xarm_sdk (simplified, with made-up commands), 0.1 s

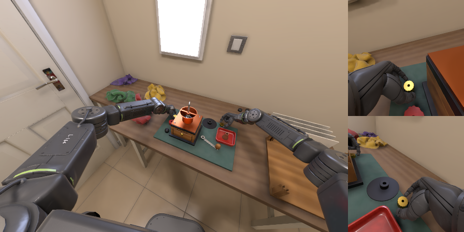R 659 -200 30, -11 42 -90, 97 25 0, 21, tips 13 16 104, 12 63 105, 5 36 62, -8 34 55, -18 33 50. L 677 105 29, 0 -43 -90, -100 0 0, 20, tips 13 -16 104, 13 -62 105, 5 -36 63, -8 -34 56, -18 -33 50. Base. Camera 136 14 573, 70 13 -70, 18 -98 0
right.set_servo_cartesian([658.5, -199.5, 29.6, -179.9, -25.9, 104.4])
right.set_gripper_position(219)
right.move_thumb(13.2, 16.0, 104.3)
right.move_index(12.4, 62.6, 104.9)
right.move_middle(5.4, 36.2, 62.3)
right.move_ring(-8.1, 33.8, 55.1)
right.move_little(-18.1, 33.1, 49.7)
left.set_servo_cartesian([677.2, 105.5, 29.3, 179.8, -25.7, -89.8])
left.set_gripper_position(212)
left.move_thumb(12.7, -16.5, 104.2)
left.move_index(12.8, -62.0, 105.1)
left.move_middle(5.2, -36.4, 62.8)
left.move_ring(-8.3, -33.8, 55.8)
left.move_little(-18.2, -32.8, 50.5)
base.move(0.0, 0.0, 0.0)

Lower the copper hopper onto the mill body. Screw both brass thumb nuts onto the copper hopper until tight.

right.set_servo_cartesian([658.5, -199.0, 28.4, -179.9, -25.8, 104.4])
right.set_gripper_position(209)
right.move_thumb(12.6, 17.6, 104.4)
right.move_index(12.3, 61.6, 104.9)
right.move_middle(5.4, 36.7, 62.1)
right.move_ring(-8.1, 34.1, 54.9)
right.move_little(-17.9, 33.1, 49.3)
left.set_servo_cartesian([677.5, 105.3, 28.3, 179.8, -25.6, -89.8])
left.set_gripper_position(204)
left.move_thumb(12.7, -17.9, 104.2)
left.move_index(12.8, -61.0, 105.0)
left.move_middle(5.2, -36.4, 62.9)
left.move_ring(-9.2, -33.9, 55.3)
left.move_little(-18.0, -32.8, 50.6)
base.move(0.1, -0.1, 0.0)
